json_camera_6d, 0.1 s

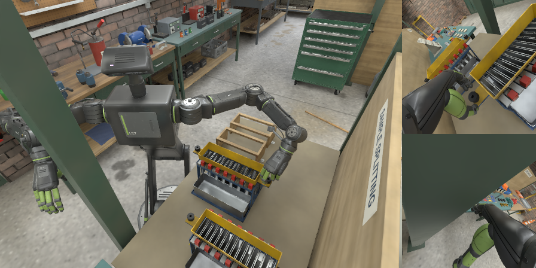R -508 220 818, 4 75 67, 29 63 -72, 96, tips 15 -22 117, 21 116 118, 4 117 119, -12 117 115, -28 114 95. L 297 185 972, 5 74 67, 76 -46 46, 42, tips 15 -18 124, 24 -76 126, 6 -76 125, -10 -40 66, -22 -39 59. Base. Camera 1024, -5 -74 -67
{"right": {"position": [-0.508, 0.220, 0.818], "rotation": [0.956, -0.225, 0.188, 0.290, 0.627, -0.723], "gripper": 0.096, "thumb": [0.015, -0.022, 0.117], "index": [0.021, 0.116, 0.118], "middle": [0.004, 0.117, 0.119], "ring": [-0.012, 0.117, 0.115], "little": [-0.028, 0.114, 0.095]}, "left": {"position": [0.297, 0.185, 0.972], "rotation": [-0.646, -0.487, 0.588, 0.762, -0.458, 0.458], "gripper": 0.042, "thumb": [0.015, -0.018, 0.124], "index": [0.024, -0.076, 0.126], "middle": [0.006, -0.076, 0.125], "ring": [-0.010, -0.040, 0.066], "little": [-0.022, -0.039, 0.059]}, "base": [0.000, 0.000, 0.000]}

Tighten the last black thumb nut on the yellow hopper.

{"right": {"position": [-0.508, 0.220, 0.818], "rotation": [0.956, -0.225, 0.188, 0.290, 0.627, -0.723], "gripper": 0.096, "thumb": [0.016, -0.023, 0.117], "index": [0.021, 0.116, 0.118], "middle": [0.004, 0.117, 0.119], "ring": [-0.012, 0.117, 0.115], "little": [-0.028, 0.114, 0.095]}, "left": {"position": [0.322, 0.147, 0.963], "rotation": [-0.647, -0.489, 0.586, 0.762, -0.459, 0.458], "gripper": 0.042, "thumb": [0.015, -0.019, 0.124], "index": [0.024, -0.076, 0.125], "middle": [0.006, -0.076, 0.126], "ring": [-0.010, -0.040, 0.065], "little": [-0.021, -0.039, 0.059]}, "base": [0.000, 0.000, 0.001]}
